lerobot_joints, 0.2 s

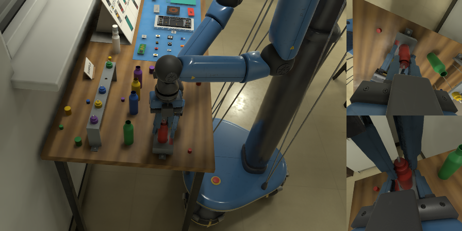R joints -52 18 39 89 -25 -104, 360 286 63, 15 85 -50, 99 -17 0, 50. L joints 14 -10 106 0 -96 86, 363 289 117, 0 0 -100, 98 18 0, 24. Torso joints 765. Base. Camera 367 957 891, -3 -67 -74, -100 -4 8
{"right_j1.pos": -51.5, "right_j2.pos": 18.5, "right_j3.pos": 38.9, "right_j4.pos": 88.8, "right_j5.pos": -24.6, "right_j6.pos": -104.0, "right_grip.pos": 53, "left_j1.pos": 14.4, "left_j2.pos": -10.3, "left_j3.pos": 106.0, "left_j4.pos": -0.1, "left_j5.pos": -95.7, "left_j6.pos": 86.1, "left_grip.pos": 26, "t1.pos": 765.0, "forward.pos": 0.0, "left.pos": 0.0, "turn_left.pos": 0.0}

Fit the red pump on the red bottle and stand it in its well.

{"right_j1.pos": -51.9, "right_j2.pos": 20.4, "right_j3.pos": 35.7, "right_j4.pos": 91.5, "right_j5.pos": -24.4, "right_j6.pos": -106.8, "right_grip.pos": 53, "left_j1.pos": 14.6, "left_j2.pos": -10.3, "left_j3.pos": 105.0, "left_j4.pos": -0.1, "left_j5.pos": -94.6, "left_j6.pos": 86.0, "left_grip.pos": 0, "t1.pos": 764.9, "forward.pos": 0.0, "left.pos": 0.0, "turn_left.pos": 0.0}
